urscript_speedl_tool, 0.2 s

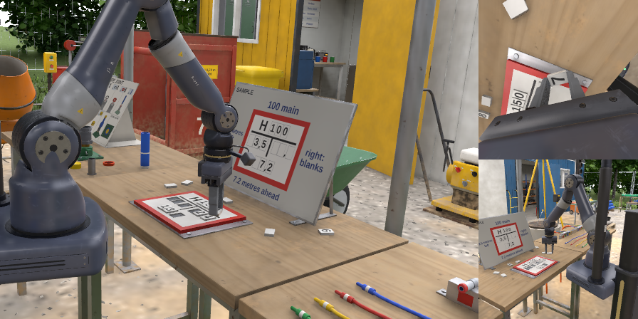R -31 422 1199, 1 100 0, -24 0 -97, 35. Base. Camera 486, 1 24 97, 100 -6 0

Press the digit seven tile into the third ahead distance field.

speedl(in_tool([-0.279, -0.074, 0.001, -0.02, 0.00, 1.62]), a=5)
rq_move(255)
set_base([0.000, 0.000, 0.00])
